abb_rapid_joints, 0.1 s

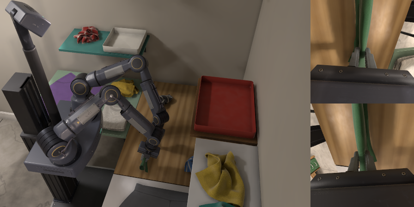R joints -49 85 -52 82 -130 -64 83, 439 -16 807, -31 1 -95, 95 -5 -31, 15. L joints 8 66 21 87 -45 61 -52, 447 115 808, -31 2 -95, -95 6 31, 14. Torso joints 569. Base. Camera 681 -927 2154, -13 70 -70, 99 16 -2
T_ROB_R: MoveAbsJ [-48.6,84.9,-52.1,82.1,-130.2,-64.2,83.4], vmax, fine, tool0;
T_ROB_R: g_MoveTo 15.0;
T_ROB_L: MoveAbsJ [7.9,66.5,21.3,86.7,-44.7,60.8,-52.0], vmax, fine, tool0;
T_ROB_L: g_MoveTo 13.6;
Set_torso [569.0];
Set_base [0.0,0.0,0.0];

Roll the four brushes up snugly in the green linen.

T_ROB_R: MoveAbsJ [-47.9,85.1,-51.8,81.1,-130.5,-65.7,83.5], vmax, fine, tool0;
T_ROB_R: g_MoveTo 12.7;
T_ROB_L: MoveAbsJ [7.8,67.1,21.4,85.8,-44.0,62.2,-52.5], vmax, fine, tool0;
T_ROB_L: g_MoveTo 10.9;
